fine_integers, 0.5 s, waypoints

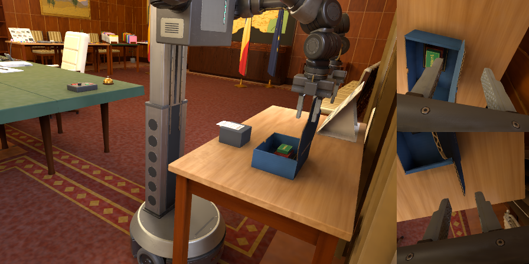R 615 -204 252, -2 9 -100, 100 3 -2, 35. L 604 130 252, -1 -9 -100, 100 2 -1, 56. Base. Camera 772 -1060 469, -51 79 -35, 83 56 7
61501,-20434,25242,-21345,-22006,-742,3522,60428,13035,25219,21561,22045,-1140,5633,0,0,0

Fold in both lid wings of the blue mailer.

61193,-19658,18758,-21343,-22002,-742,3522,60277,12575,18743,21462,22138,-1143,3533,14,0,-1
